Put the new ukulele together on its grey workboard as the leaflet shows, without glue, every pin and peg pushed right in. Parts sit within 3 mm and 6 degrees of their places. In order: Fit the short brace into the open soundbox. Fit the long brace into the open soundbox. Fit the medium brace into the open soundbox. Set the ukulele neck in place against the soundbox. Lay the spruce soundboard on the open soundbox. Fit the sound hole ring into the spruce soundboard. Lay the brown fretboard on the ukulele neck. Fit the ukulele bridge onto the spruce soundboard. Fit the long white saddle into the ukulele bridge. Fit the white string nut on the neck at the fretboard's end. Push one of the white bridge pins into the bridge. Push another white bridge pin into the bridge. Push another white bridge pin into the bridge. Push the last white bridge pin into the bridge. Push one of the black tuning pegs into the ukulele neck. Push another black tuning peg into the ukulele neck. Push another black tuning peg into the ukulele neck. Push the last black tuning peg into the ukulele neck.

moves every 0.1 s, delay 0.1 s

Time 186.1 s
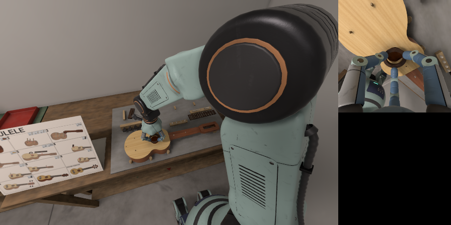C550 R481643329500600500583500556039t500475647i524515648m474514647e525519283

R501508500
R501508500
R501505500
R500503501
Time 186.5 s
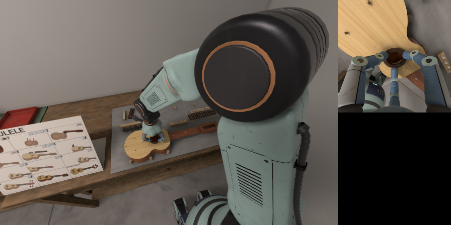C550 R481646329501600501583499556039t500475647i524515648m474514647e524520284

R499501501
R499501500
R500500498
R501500499
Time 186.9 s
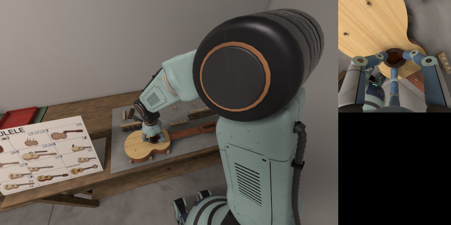C550 R481646329501600501583499556039t500475647i524514648m474514647e523520285

R502500500
R501501501
R499501501
R499503500
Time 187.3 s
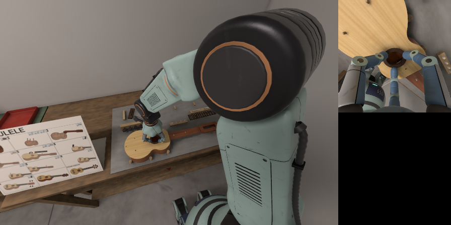C550 R481646329500600501583499556039t500475647i524514648m474514647e523520285

R500504500
hold
R500501500
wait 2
Rt500508497i489493495m511494496
Rt500501498i496497497m505498497
Rt500493499i504501499m499502499
